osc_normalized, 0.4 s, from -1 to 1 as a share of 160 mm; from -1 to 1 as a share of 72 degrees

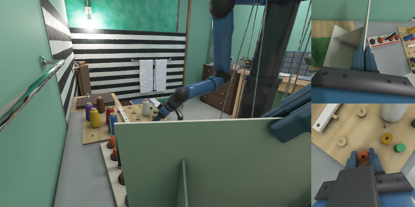R 335 -401 31, 19 -59 -79, -95 -31 0, 31. L 710 133 353, 41 -60 -69, -70 -69 18, 7. Base. Camera 937 132 443, -70 -62 -36, -67 74 2

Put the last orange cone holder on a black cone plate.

[0.155, 0.106, 0.324, 0.001, 0.000, 0.056, 1.00, 0.000, 0.000, 0.000, 0.000, 0.000, 0.000, 1.00, 0.000, 0.000, 0.000]
